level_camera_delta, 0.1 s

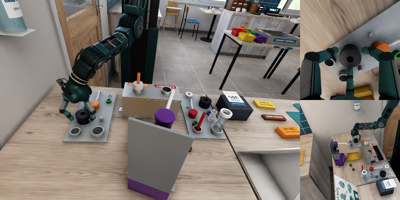R -233 462 451, 0 100 0, 87 0 50, 70, tips 0 -43 153, 37 22 152, -37 22 152. Base. Camera 505, 6 62 78, 100 -10 0

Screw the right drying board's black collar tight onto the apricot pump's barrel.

R500501500500500500499t500501500i500500500m500500500 B500500500
